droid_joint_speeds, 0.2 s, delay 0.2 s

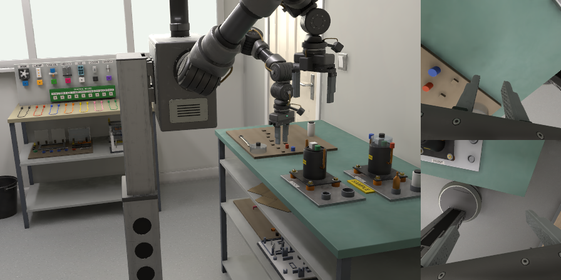R joints -28 139 49 131 -65 36 141, 390 -302 392, 0 0 -100, 50 -87 0, 110. L joints 97 34 -122 108 -61 -2 104, 485 264 94, 0 0 -100, -84 -54 0, 37. Torso joints 832. Base. Camera -134 -1605 666, 16 95 -28, 98 -18 -3

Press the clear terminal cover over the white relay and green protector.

[0.00, -0.01, -0.01, 0.00, 0.00, 0.00, -0.01, 0.00, 0.02, 0.51, -0.06, 0.19, -0.03, -0.13, -0.01, 0.67, 0.000, 0.000, 0.000, 0.00]
